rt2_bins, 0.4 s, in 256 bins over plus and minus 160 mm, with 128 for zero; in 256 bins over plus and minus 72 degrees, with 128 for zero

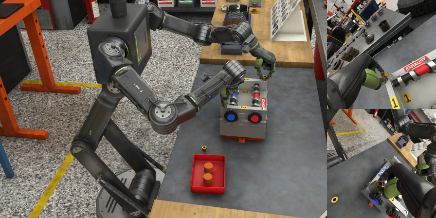R 449 -108 169, 0 -1 -100, -23 97 -1, 3, tips 13 34 123, 18 60 125, 6 44 65, -10 41 58, -21 41 52. L 599 109 169, 0 0 -100, -100 -4 0, 4, tips 18 -33 124, 16 -60 125, 6 -44 65, -10 -41 58, -22 -41 53. Base. Camera 559 -1371 1026, -23 79 -57, 97 22 -7

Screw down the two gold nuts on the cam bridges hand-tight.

0 127 129 128 128 128 50 255 128 126 129 127 130 129 128 129 127 127 128 127 128 129 127 128 128 128 128 129 49 255 129 111 120 132 146 118 128 127 127 128 127 128 128 128 128 128 128 128
